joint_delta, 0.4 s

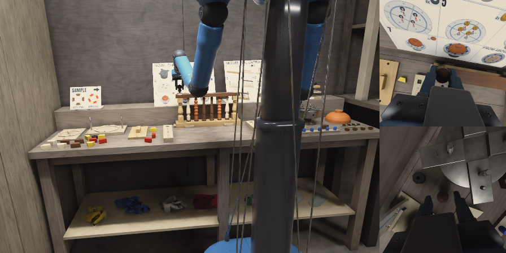R joints 18 12 86 -9 -80 27, 542 -402 74, 24 -24 -94, -71 -71 0, 48. L joints 15 22 102 7 -95 -12, 631 331 262, 50 0 -87, 0 -100 0, 30. Torso joints 823. Base. Camera -1044 427 478, 96 -9 -27, -10 -99 -3

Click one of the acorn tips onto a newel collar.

R498502497499500502500 L500497487500513498470
